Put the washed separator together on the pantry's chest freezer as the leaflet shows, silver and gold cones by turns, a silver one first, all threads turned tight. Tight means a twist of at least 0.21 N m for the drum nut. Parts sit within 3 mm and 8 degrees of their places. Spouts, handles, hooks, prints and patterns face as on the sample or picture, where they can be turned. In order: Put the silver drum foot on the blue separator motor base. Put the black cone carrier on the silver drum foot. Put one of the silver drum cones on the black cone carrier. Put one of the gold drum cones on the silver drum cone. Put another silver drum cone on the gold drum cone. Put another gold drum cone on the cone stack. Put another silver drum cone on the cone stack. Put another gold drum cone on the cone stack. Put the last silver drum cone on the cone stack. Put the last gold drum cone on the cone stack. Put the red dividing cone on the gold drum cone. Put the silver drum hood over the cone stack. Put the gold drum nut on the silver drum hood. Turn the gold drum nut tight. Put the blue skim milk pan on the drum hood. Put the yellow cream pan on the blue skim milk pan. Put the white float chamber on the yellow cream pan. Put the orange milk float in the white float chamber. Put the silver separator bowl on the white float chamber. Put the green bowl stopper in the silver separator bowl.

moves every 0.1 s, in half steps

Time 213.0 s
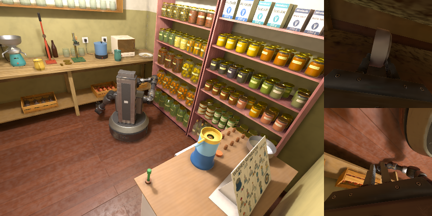C534 R408835819454588510501512401016e499759824 L260913865443514581582500558040e308875756

B448501487
B442501487
B437501487
B434501486
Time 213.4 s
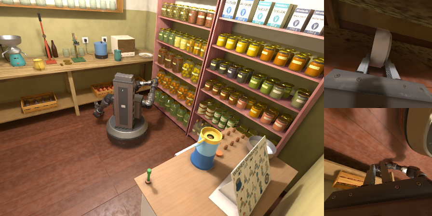C534 R410835794455588512497512401016e501759796 L265913846447514583584500554040e308875736

B431501485
B429501484
B428501483
B429501484
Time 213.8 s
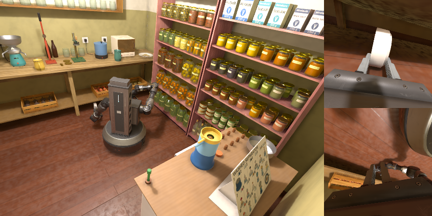C534 R412835764456588514492512401016e503759762 L269913823451514586587500550040e306875711

B431501484
B432501484
B435501485
B440501487
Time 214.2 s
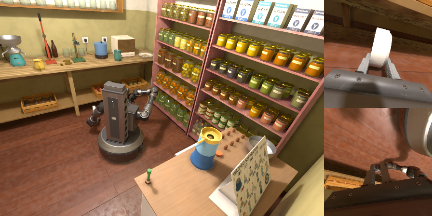C534 R412835735456588516487512402016e502759729 L272913801455514588589500546040e304875688

B445501488
B451501489
B457500491
B464500493
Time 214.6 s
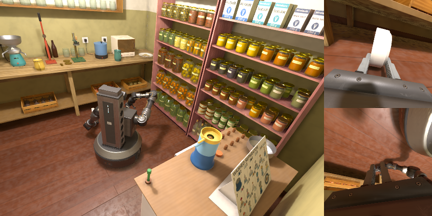C534 R411835715457588518484512402016e501759704 L273913786457514589590500543040e301875670

B472500493
B480500494
B488500497
hold
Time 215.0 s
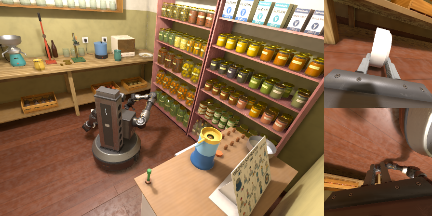C534 R410835708457588518483512402016e500759694 L273913780459514590591500542040e300875662

hold
hold
hold
R518498505503488492500 L503482494
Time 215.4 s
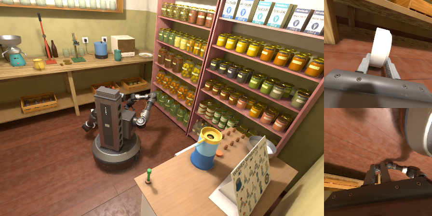C534 R411835708457589518484512402016e500759694 L273913780459514590591500542040e300875662

R538496512506476483500 L505464490
R557492516507464475500 L506444486
R566492519506456471500 L506436483
R573490521504452469500 L508432482
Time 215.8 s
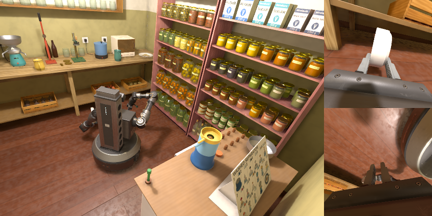C534 R423833712470595512514517402016e502755691 L275902777458514590591500542040e294872657

R574492522504450469500 L508432482
R573490521503450470500 L508432482
R573490521501448472500e490462480 L509436483
R573490521497448473500e485462481 L508446488
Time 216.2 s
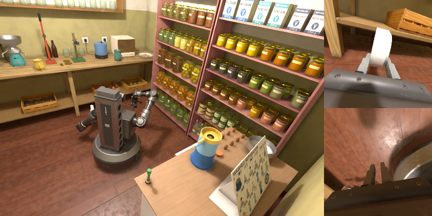C534 R438831716487599505551511415016e502748687 L277889773459514590591500542040e287868652

R570490520496450474500 L505460490
R557492516495460480500 L500478494
R542494511497470484500
R522496507498484491500 L500498500
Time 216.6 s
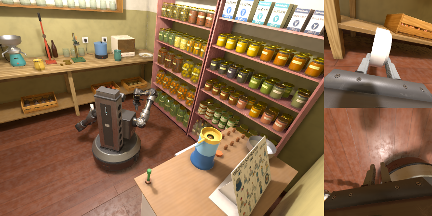C534 R449830719499600500572501431016e499743684 L277885772459514590591500542040e285866651

R508498503499494496500
hold
hold
hold
L508498503503502494500
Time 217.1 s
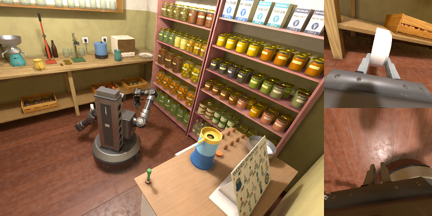C534 R449830719500600500573500432016e499742684 L277885772459514590591500542040e285866651

L519494509506504489500
L537490517512506478500
L553486525519510467500
L575480532522514453500
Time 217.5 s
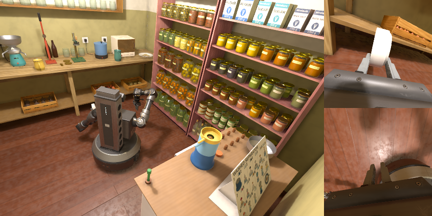C534 R449830719500600500573500432016e499742684 L284883776465512593591483537040e287868652

L592474536525518442500
L607468538527520432500
L614466537526524425500
L617462531522526423500
